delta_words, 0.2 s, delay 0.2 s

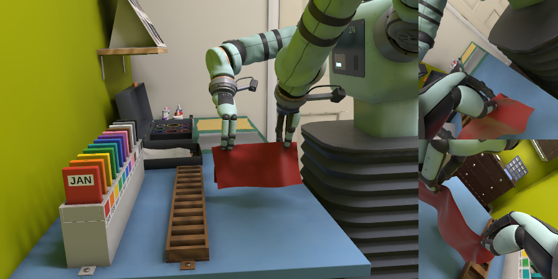R 34 203 744, -7 100 0, 1 0 -100, 0, tips 14 41 102, 18 52 105, 4 48 104. L 162 203 737, -7 100 3, 1 3 -100, 0, tips 14 -36 103, 19 -47 105, 3 -42 105. Base. Camera 345, -1 25 97, 100 3 0

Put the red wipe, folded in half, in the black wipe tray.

R left 17 up 2 away 43 tipleft 1t501512494i499489496m500497498 L left 16 up 1 away 39 tipaway 1 tipleft 1t501486494i498512495m501506497 B500500500
